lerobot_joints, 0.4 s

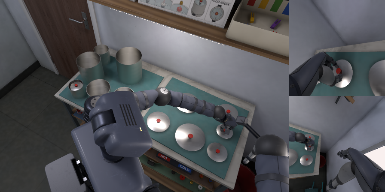R joints -12 137 33 114 110 -57 50, 487 -235 436, 0 0 -100, 100 0 0, 96, tips 15 -12 123, 21 106 124, 4 106 125, -13 107 122, -28 104 102. L joints 73 1 -92 41 62 -42 30, 711 -32 36, 0 0 -100, -93 38 0, 11, tips 15 -28 124, 15 -65 125, 6 -44 74, -10 -40 66, -22 -39 60. Torso joints 728. Base. Camera 8 -252 1113, 31 51 -80, 86 -51 1
{"right_j1.pos": -11.6, "right_j2.pos": 137.5, "right_j3.pos": 33.3, "right_j4.pos": 113.7, "right_j5.pos": 110.5, "right_j6.pos": -56.9, "right_j7.pos": 50.0, "right_grip.pos": 100, "right_thumb_x.pos": 14.9, "right_thumb_y.pos": -12.0, "right_thumb_z.pos": 123.1, "right_index_x.pos": 21.1, "right_index_y.pos": 105.6, "right_index_z.pos": 124.2, "right_middle_x.pos": 3.9, "right_middle_y.pos": 106.3, "right_middle_z.pos": 125.3, "right_ring_x.pos": -12.5, "right_ring_y.pos": 106.7, "right_ring_z.pos": 121.6, "right_little_x.pos": -28.2, "right_little_y.pos": 104.4, "right_little_z.pos": 102.2, "left_j1.pos": 73.0, "left_j2.pos": 0.7, "left_j3.pos": -92.3, "left_j4.pos": 41.4, "left_j5.pos": 62.3, "left_j6.pos": -41.9, "left_j7.pos": 30.0, "left_grip.pos": 12, "left_thumb_x.pos": 15.3, "left_thumb_y.pos": -27.9, "left_thumb_z.pos": 124.0, "left_index_x.pos": 15.3, "left_index_y.pos": -64.9, "left_index_z.pos": 125.4, "left_middle_x.pos": 6.2, "left_middle_y.pos": -43.7, "left_middle_z.pos": 74.5, "left_ring_x.pos": -10.2, "left_ring_y.pos": -39.9, "left_ring_z.pos": 66.0, "left_little_x.pos": -21.6, "left_little_y.pos": -38.9, "left_little_z.pos": 59.7, "t1.pos": 728.3, "forward.pos": 0.0, "left.pos": 0.0, "turn_left.pos": 0.0}

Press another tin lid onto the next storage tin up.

{"right_j1.pos": -11.6, "right_j2.pos": 137.5, "right_j3.pos": 33.3, "right_j4.pos": 113.7, "right_j5.pos": 110.5, "right_j6.pos": -57.0, "right_j7.pos": 50.0, "right_grip.pos": 100, "right_thumb_x.pos": 14.9, "right_thumb_y.pos": -12.0, "right_thumb_z.pos": 123.1, "right_index_x.pos": 21.1, "right_index_y.pos": 105.6, "right_index_z.pos": 124.3, "right_middle_x.pos": 3.9, "right_middle_y.pos": 106.3, "right_middle_z.pos": 125.3, "right_ring_x.pos": -12.6, "right_ring_y.pos": 106.7, "right_ring_z.pos": 121.6, "right_little_x.pos": -28.2, "right_little_y.pos": 104.3, "right_little_z.pos": 102.2, "left_j1.pos": 72.7, "left_j2.pos": 0.4, "left_j3.pos": -92.3, "left_j4.pos": 40.9, "left_j5.pos": 62.2, "left_j6.pos": -41.6, "left_j7.pos": 29.9, "left_grip.pos": 0, "left_thumb_x.pos": 16.3, "left_thumb_y.pos": -43.2, "left_thumb_z.pos": 120.3, "left_index_x.pos": 17.6, "left_index_y.pos": -47.4, "left_index_z.pos": 120.9, "left_middle_x.pos": 6.2, "left_middle_y.pos": -43.8, "left_middle_z.pos": 71.6, "left_ring_x.pos": -10.2, "left_ring_y.pos": -39.9, "left_ring_z.pos": 63.0, "left_little_x.pos": -20.6, "left_little_y.pos": -38.8, "left_little_z.pos": 56.7, "t1.pos": 728.3, "forward.pos": 0.0, "left.pos": 0.0, "turn_left.pos": 0.0}
